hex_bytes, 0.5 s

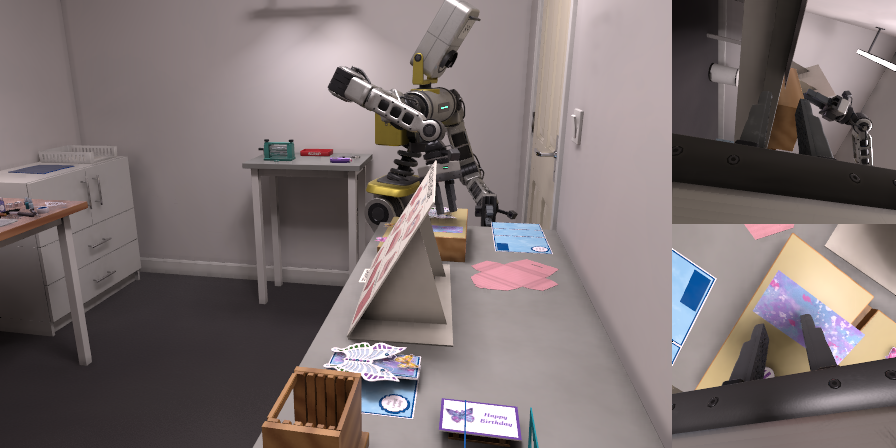R 285 371 1419, 17 95 -25, -83 0 -56, 35. L 489 488 1729, -22 0 -98, 0 -100 0, 26. Base. Camera 488, -1 28 96, 100 2 0

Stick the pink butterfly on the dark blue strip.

52AB817F991A7293AB9D9800800800800800800C29800800800
